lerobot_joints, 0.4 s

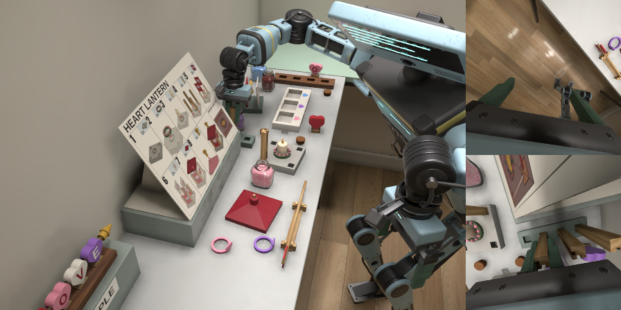R joints 142 57 -109 96 -78 79 156, 554 -338 98, 7 11 -99, 86 -51 0, 18. L joints 21 115 31 105 119 -99 26, 419 436 268, 0 0 -100, 0 -100 0, 110. Torso joints 312. Base. Camera 803 856 889, -16 -77 -61, -97 22 -3
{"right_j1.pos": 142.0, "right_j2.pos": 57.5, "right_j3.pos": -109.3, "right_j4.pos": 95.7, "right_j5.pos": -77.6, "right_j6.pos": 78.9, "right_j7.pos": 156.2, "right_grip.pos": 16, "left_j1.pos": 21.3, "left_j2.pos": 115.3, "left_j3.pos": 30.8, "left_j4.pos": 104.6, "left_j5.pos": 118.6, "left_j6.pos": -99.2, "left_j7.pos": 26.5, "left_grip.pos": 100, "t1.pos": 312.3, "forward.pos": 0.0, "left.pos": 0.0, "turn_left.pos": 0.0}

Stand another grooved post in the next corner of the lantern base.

{"right_j1.pos": 145.1, "right_j2.pos": 56.9, "right_j3.pos": -107.0, "right_j4.pos": 94.3, "right_j5.pos": -75.4, "right_j6.pos": 83.8, "right_j7.pos": 156.0, "right_grip.pos": 0, "left_j1.pos": 21.3, "left_j2.pos": 115.2, "left_j3.pos": 30.7, "left_j4.pos": 104.6, "left_j5.pos": 118.6, "left_j6.pos": -99.2, "left_j7.pos": 26.5, "left_grip.pos": 100, "t1.pos": 312.3, "forward.pos": 0.0, "left.pos": 0.0, "turn_left.pos": 0.0}
